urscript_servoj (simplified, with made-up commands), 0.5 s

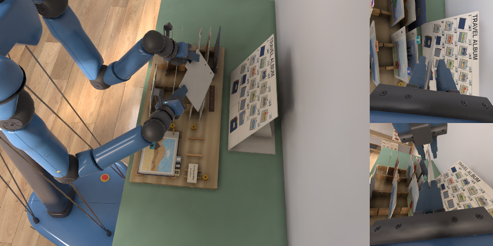R joints -19 3 112 60 -57 94, 507 102 291, 39 91 -15, 81 -26 53, 2. L joints -10 12 131 -30 -105 -106, 540 240 310, 59 38 -71, 81 -26 53, 24. Torso joints 723. Base. Camera 545 -805 1399, -2 57 -82, 100 4 0
right: servoj([-0.3286, 0.0487, 1.9521, 1.0546, -0.9999, 1.6466])
right: rq_move(250)
left: servoj([-0.1791, 0.2091, 2.2820, -0.5157, -1.8319, -1.8428])
left: rq_move(190)
set_torso([0.723])
set_base([0.000, 0.000, 0.0000])

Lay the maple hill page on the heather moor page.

right: servoj([-0.1038, -0.0605, 2.0814, 1.1874, -1.2000, 1.6197])
right: rq_move(255)
left: servoj([-0.0179, 0.2338, 2.3031, -0.4131, -1.8311, -1.9521])
set_base([0.000, 0.000, -0.0001])
